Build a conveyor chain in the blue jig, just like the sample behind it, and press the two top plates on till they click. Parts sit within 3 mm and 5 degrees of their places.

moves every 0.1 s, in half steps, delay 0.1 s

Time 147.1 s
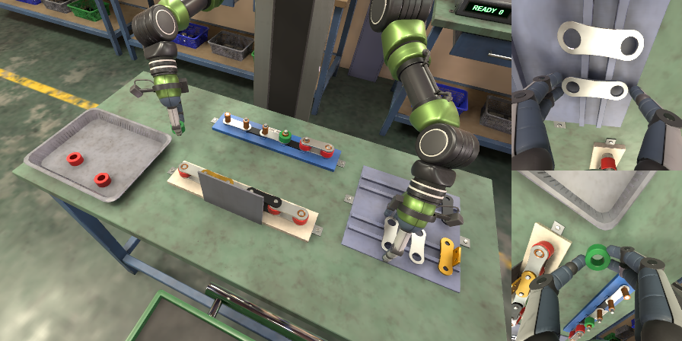C552 R455631391499600500472499596027t500477645i512522646m488522646e484565487 L582649321501600502460502408097t500558645i512443647m488443647e583567419

R628488524499468497500
R629488527499468497500
R628488529501468498500
R627490530501468498500
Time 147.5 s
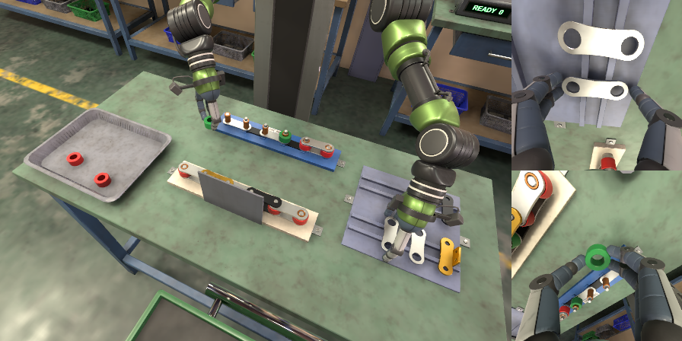C552 R477629395499600500455500589027t500477645i512522646m488522646e475563496 L583649321501600502460502408097t500558645i512443647m488443647e583567419

R627488530499468497500
R627488530499468497500
R617490527499470497500
R600492525501474498500
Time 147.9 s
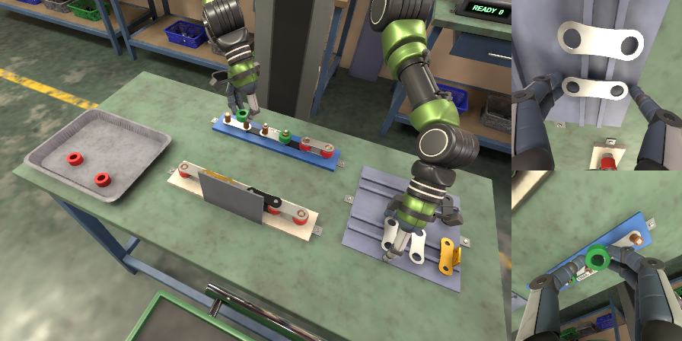C552 R499627400499600500438499579027t500477645i512522646m488522646e462562496 L582649321501600502460502408097t500558645i512443647m488443647e583567419

R570494518501482498500
R540496510
hold
hold
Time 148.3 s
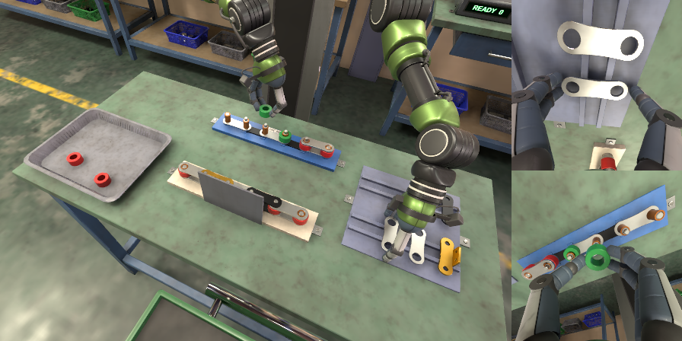C552 R513626403499600500429499571027t500477645i512522646m488522646e456564490 L582649321501600502460502408097t500558645i512443647m488443647e583567419

hold
hold
hold
R497530501
R496556500
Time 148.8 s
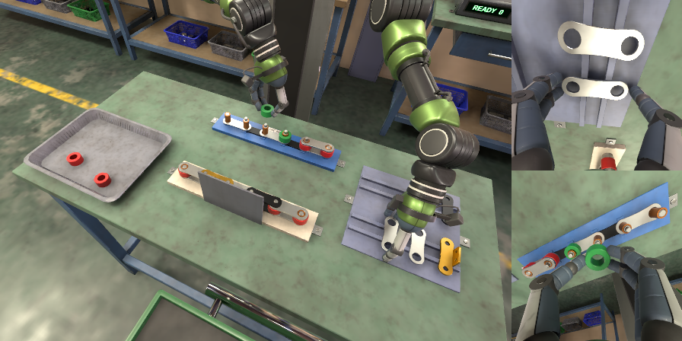C552 R513626403500600500429500570027t500477645i512522646m488522646e456564489 L582649321501600502460502408097t500558645i512443647m488443647e583567419

R495564502
R497548501
R499530502
R501518503
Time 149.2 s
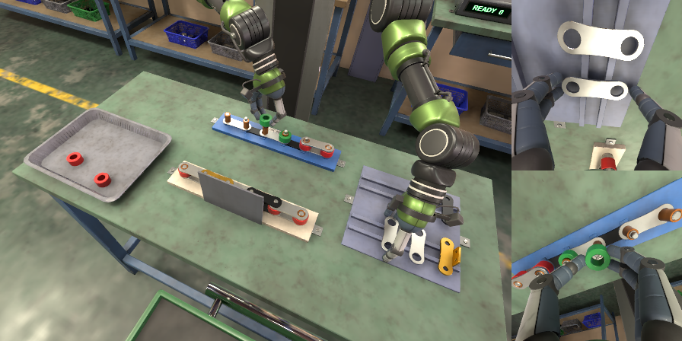C552 R513636403500600500429500570027t500477645i512522646m488522646e457564488 L582649321501600502460502408097t500558645i512443647m488443647e583567419

R501514503
R501514503
R499518502
R499520502
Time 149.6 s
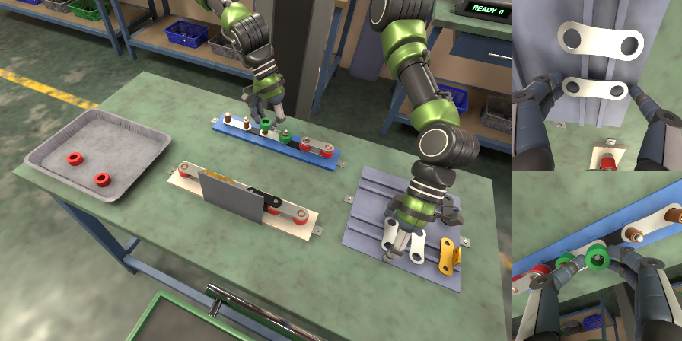C552 R513639403500600500429500570027t500477645i512522646m488522646e457564488 L582649321501600502460502408097t500558645i512443647m488443647e583567419

R499522502
R501522503
R501520503
R502514501
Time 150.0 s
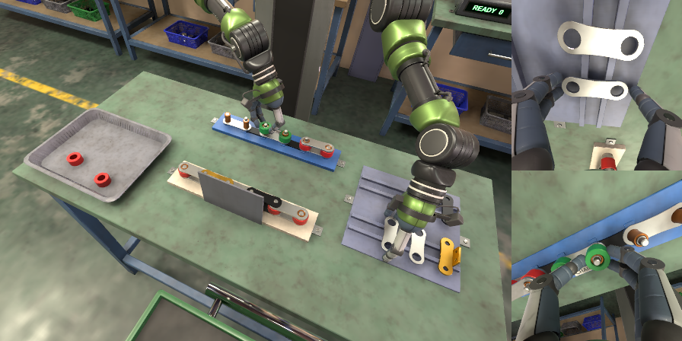C552 R513642403500600500429500571027t500477645i512522646m488522646e458565488 L582649321501600502460502408097t500558645i512443647m488443647e583567419

hold
R499502502
hold
hold
hold
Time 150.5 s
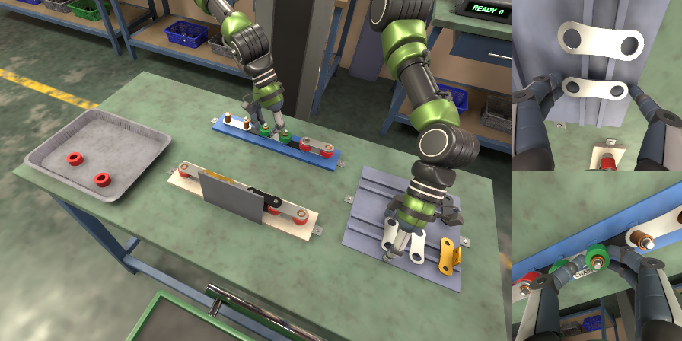C552 R513644403500600500429500570027t500477645i512522646m488522646e458565487 L582649321501600502460502408097t500558645i512443647m488443647e583567419

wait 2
Rt500504499i500496499m500496499 Lt500495500i500508500m500508500
R499498502t500499500i500499500m500499500 Li500510500m500510500
R499496502t500498500i500502500m500502500 Lt500495500i500504500m500504500
R499494502t500498500i500503500m500503500 Lt500499500
R500480500t500497500i500504500m500504500 Lt500494501i500502500m500502500
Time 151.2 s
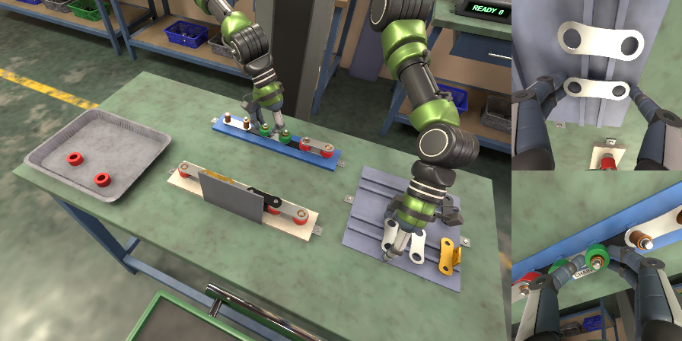C552 R513644403500600500429500570030t500475645i512523646m488522646e458565487 L582649321501600502460502408090t500555645i512449647m488449647e583567419

R496462500t500495500i500506500m500506500 Lt500490500i500506500m500506500
R475444491t500495500 Lt500488500i500508500m500508500
R447434480m500504500 Lm500509500
R417444469 Li500510500m500510500
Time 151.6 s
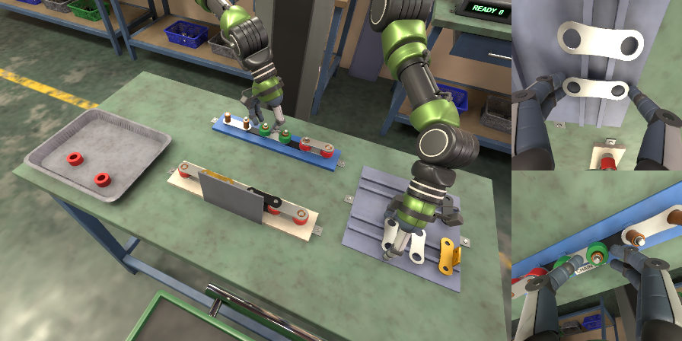C552 R511639403500600500429500570040t500471645i512528647m488528646e458564489 L582649321501600502460502408088t500553645i512448647m488448647e583567419

R394464461
R383486455 L499496502
R379498450 L499492502
R378504452499500502500 L496476507500502500500
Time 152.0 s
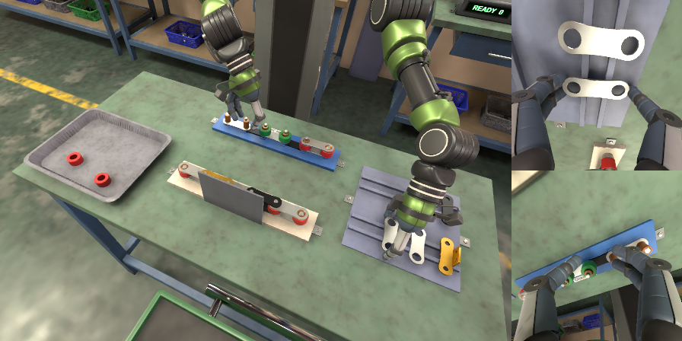C552 R495632396500600500429500571043t500469645i512530647m488529646e468564493 L582649321501600502460502408087t500553645i512449646m488449646e583567419

R376506451 L490462515500506500500
R375508453 L476450532500518500500
R375508453 L461450551500530500500
R375506453 L448456567500540500500
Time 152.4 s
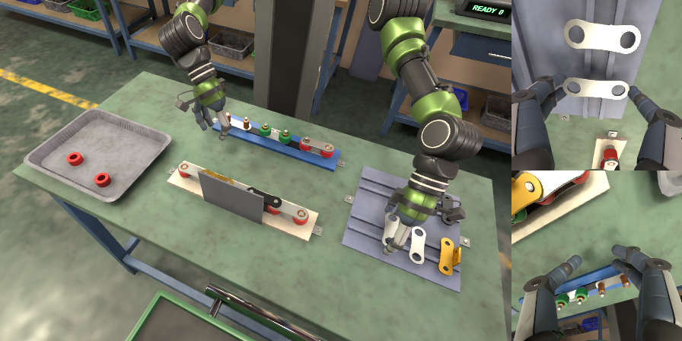C552 R475633387500600500429500571043t500469645i512530647m488530646e477567484 L581644323501600501457502410087t500553645i512449646m488449646e583567423

R377506454 L441466575500544500500
R378506452 L439476578500546500500
R378508452 L438484580502546501500
R376506451 L437488582502546501500
